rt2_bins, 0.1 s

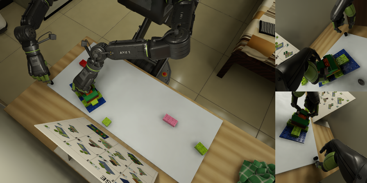R 643 -139 62, 0 0 -100, 61 79 0, 19, tips 15 23 124, 15 70 126, 6 44 74, -10 40 66, -22 39 59. L 587 56 83, 1 1 -100, -96 26 -1, 16, tips 16 -25 106, 17 -67 108, 6 -44 63, -10 -43 56, -22 -41 51. Base. Camera 808 480 877, -39 -25 -89, -58 81 3

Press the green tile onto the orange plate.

0 129 128 128 128 128 128 206 128 128 128 128 128 128 128 128 128 128 128 128 128 128 128 128 127 131 128 128 128 254 127 134 131 126 122 130 128 128 128 128 128 128 128 128 128 128 128 128
